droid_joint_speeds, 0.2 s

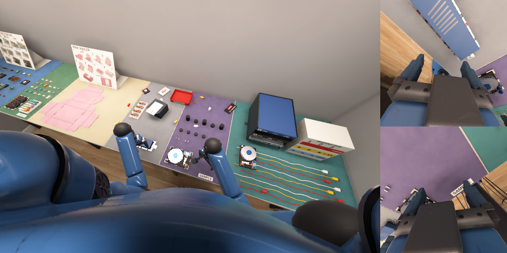R joints -32 -7 120 0 -113 76, 331 -58 75, -1 0 -100, -70 -72 0, 94. L joints 30 -4 117 0 -112 -1, 356 372 72, 0 0 -100, 48 -88 0, 94. Torso joints 730. Base. Camera 98 10 821, 52 7 -85, 14 -99 0

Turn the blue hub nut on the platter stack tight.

done
